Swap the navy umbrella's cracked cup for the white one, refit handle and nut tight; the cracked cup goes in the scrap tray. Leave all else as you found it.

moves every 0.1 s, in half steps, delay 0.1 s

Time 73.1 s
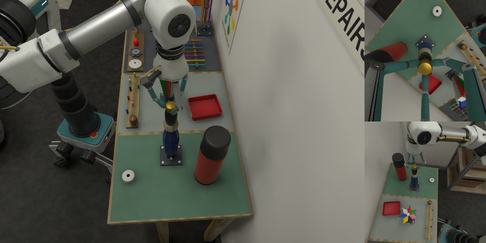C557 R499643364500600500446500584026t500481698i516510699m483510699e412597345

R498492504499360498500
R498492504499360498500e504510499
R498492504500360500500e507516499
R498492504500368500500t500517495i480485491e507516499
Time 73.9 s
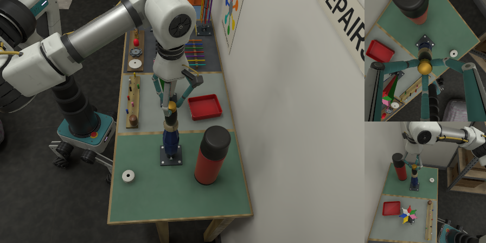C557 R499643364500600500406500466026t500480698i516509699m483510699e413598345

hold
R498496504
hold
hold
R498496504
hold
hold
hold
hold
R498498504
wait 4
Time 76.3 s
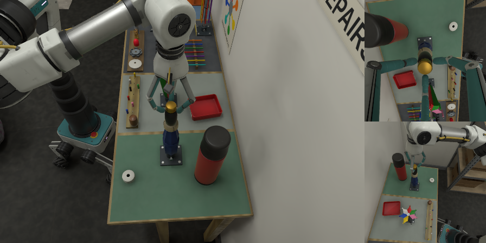C557 R499644364500600500428500569043t500472699i524514699m476514699e412594346

R497496503500640500500t500499501m499501501
R497498503500640500500e494482505
R498498504500640500500
R498498504500638500500e494480508
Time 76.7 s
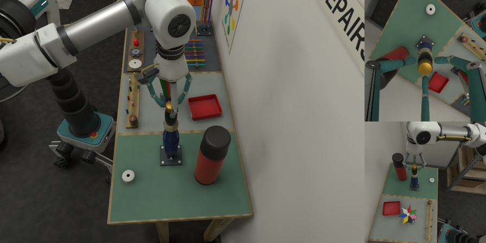C557 R499643364500600500503500600045t500471700i525515699m475515700e410591347

R498496504500638500500
R498496504500640500500e496478511
R497496503500640500500
R500496503500640500500e496480511
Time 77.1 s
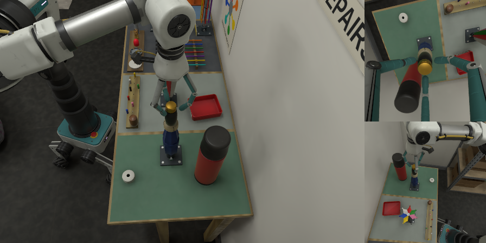C557 R499643364500600500576500565045t500471700i525515699m475515700e409587349

R498498501500640500500
R500498503500640500500e496476514
R498498504500640500500
R498496504500640500500e494472518
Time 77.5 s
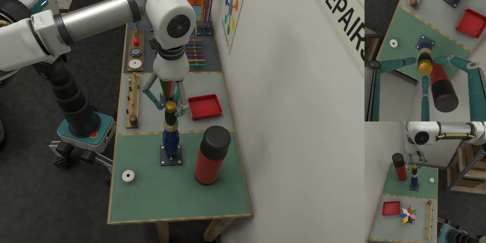C557 R499644364500600500599500487045t500471700i525515699m475515700e408582351

R497498503500640500500
R498496501500640500500
R497498503500638500500e497474521
R497496503500638500500
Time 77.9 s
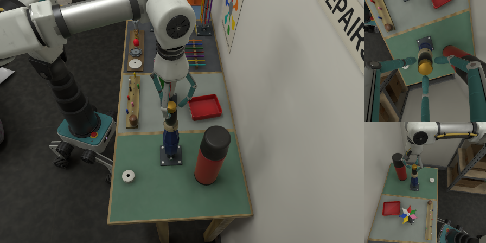C557 R499643364500600500556500417045t500471700i525515699m475515700e407578354

R498496504499640498500e502486512
R498496504499640498500
R500498503500640500500e503502500
R497498503500640500500
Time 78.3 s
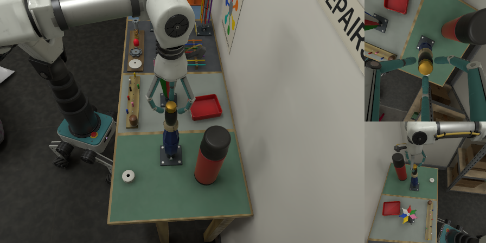C557 R499643364500600500477500403045t500471700i525515699m475515700e407575356

R498498504500640500500
R498498504500632500500e502466537
R498498504500592500500
R498494504500548500500
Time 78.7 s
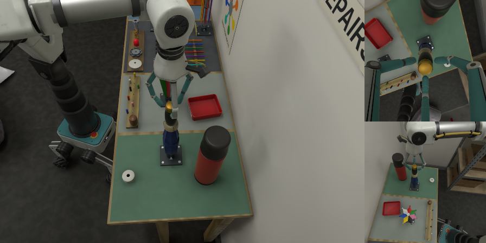C557 R499644364500600500414500449045t500471700i525515699m475515700e406570361

R497496503e505494512
Re505498506
R498498501
hold
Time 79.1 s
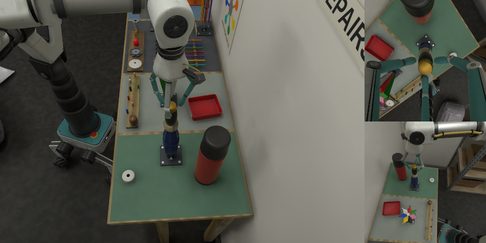C557 R499643364500600500408500461045t500471700i525515699m475515700e406569362

Rt500506500i496497500m505497500
R498498501500496500500t500512500i491495500m510494500
R497498503500494500500t500511500i490494500m510494500
R497498503500492500500t500505498i493496498m507495497
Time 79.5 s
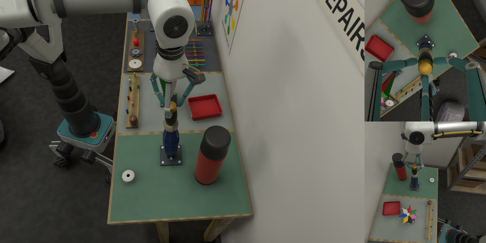C557 R499643364500600501409500460030t500479700i519511699m481511700e406569362

R497498503498492501500t500511496i487492495m514491494
R497498503498490501500t500519493i478487491m523487490
R498496504499474498500t500520493i478487491m524487490
R498496504499446498500
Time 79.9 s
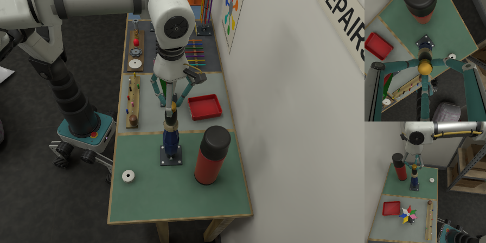C557 R499644364500600500411500455026t500480699i516510699m483510699e406570361

R497496503500414500500
R497496503500386500500e508546460
R497494503500370500500
R497494503500364500500t500512497i486491495m515490495
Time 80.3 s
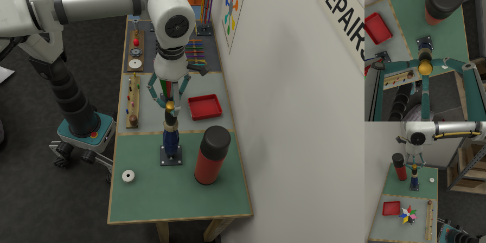C557 R499644364500600500446500416026t500481698i517510699m483510699e407575356

R497494503500362500500e510538474
R497494503500360500500t500514496i483490494m518488493
R497494503500360500500t500513496i486492495m516490494e507522486
R497494503500360500500
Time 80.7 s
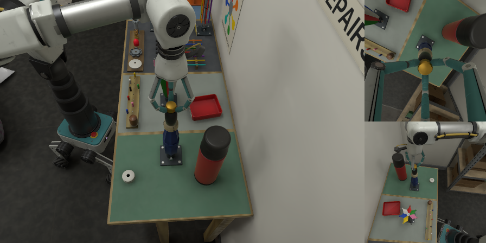C557 R499643364500600500526500403026t500480699i517510699m483510699e408581352

R497494503500360500500i486491495m515490494e508520491
R497494503500360500500t500515495i484489493m518489493
R498494504500360500500t500517494i481488492m520487492
R498494504500362500500t500519494i478486491m523486491e511528488
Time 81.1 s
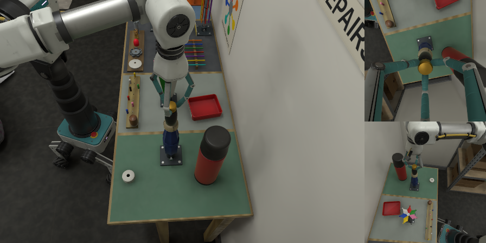C557 R499643364500600500589500454026t500480699i517510699m483510699e408585349

R497494503500362500500m523486490
R497494503500360500500i479487491e509522492
R497494503500360500500m523485490
R498494504500360500500e512522495
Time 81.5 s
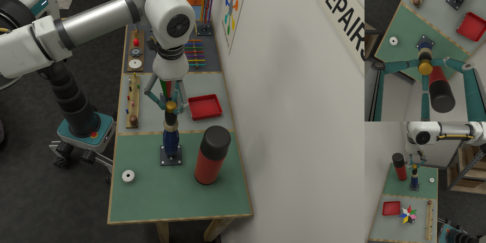C557 R499643364500600500594500535026t500481699i517509699m483510699e409589347

R498494504500360500500
R498492504497360500500e510518497
R498492504499360498500e512520495
R498492504500360500500e510522497
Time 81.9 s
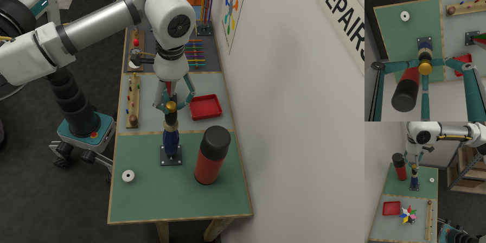C557 R499643364500600500537500593026t500481699i517509699m483510699e411592346

R498492504500360500500e510522497
R498492504500360500500e512520498
R498492504499360498500m522484490e507518496
R498492504499360498500e509516498
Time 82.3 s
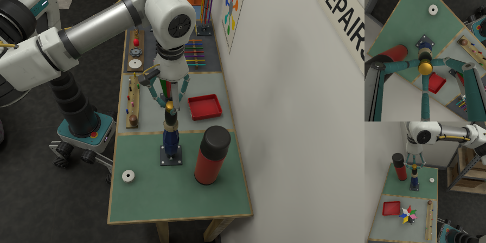C557 R499643364500600500456500590026t500480699i517509699m483510699e412596345

R498492504499360498500e506506501
R498492504500360500500e506510501
R498492504500360500500e507514499
R498492504500360500500e507516499
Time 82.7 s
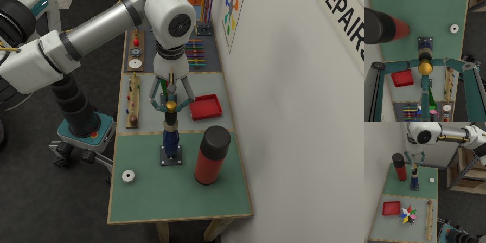C557 R499643364500600500404500527026t500481699i516510699m483510699e413597345

R498492504499386498500
R497492505499430498500
hold
hold
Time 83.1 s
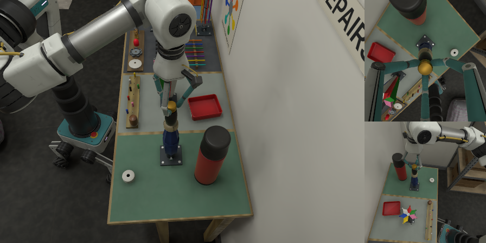C557 R499643364500600500405500468026t500481699i516510699m483510699e413599345

hold
hold
R498496504
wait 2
Rt500518494i479486490m522484490
R498496504
hold
R498496504
hold
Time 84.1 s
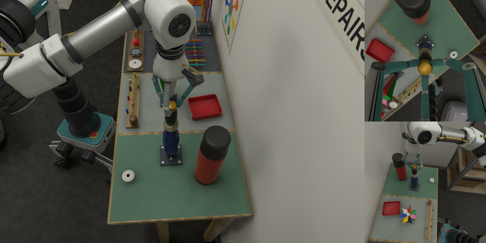C557 R499643364500600500406500466026t500480699i517509698m483510699e413599345

Rt500513496i485490494m516488494
R498494504t500504499i496497499m505497499
R498494504500510500500t500499500i501500500m499500500
R498494504500542500500t500499500i501501500m499501500
R497496503500580500500t500498500i501501500m498500500
R497498503500612500500t500498500i501501500m498500500e497486503
R497500503500628500500t500494500i505503500m494503500
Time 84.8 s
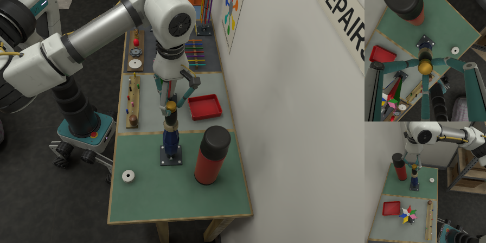C557 R499643364500600500400500495032t500478699i519511699m480511700e413598345

R497498503500636500500t500494500i506504500
R498498504500638500500e495484504
R500498503500640500500
R498498504500640500500
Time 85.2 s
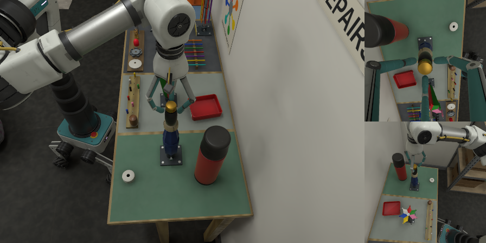C557 R499643364500600500427500569045t500472699i525514699m475514700e412595346

R498498504500640500500t500499501e497484505
R497496503500640500500
R497496503500640500500e496478508
R500496503500640500500
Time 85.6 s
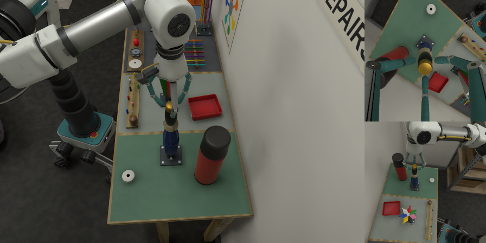C557 R499643364500600500503500600046t500470700i525515699m475514700e410592346

R498498504500640500500
R500498503500640500500e496482508
R497498503500638500500
R497496503500638500500e495476512
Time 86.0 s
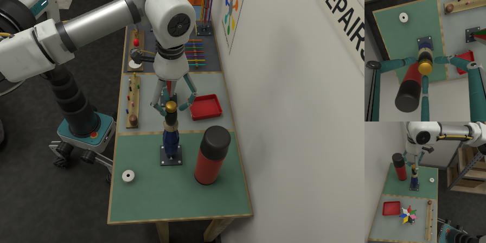C557 R499643364500600500576500565046t500470700i525515699m475514700e410588348

R498496504500640500500
R500498503500640500500e495480512
R500496503500640500500
R497496503499640498500e495476512
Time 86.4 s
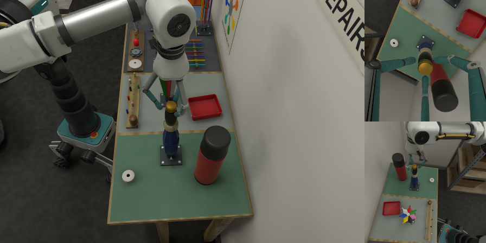C557 R499643364500600500599500487046t500470700i525515699m475514700e409584350

R497496503500640500500
R497498503500640500500e496474517
R498498504500640500500
R498498504499640498500e497472521
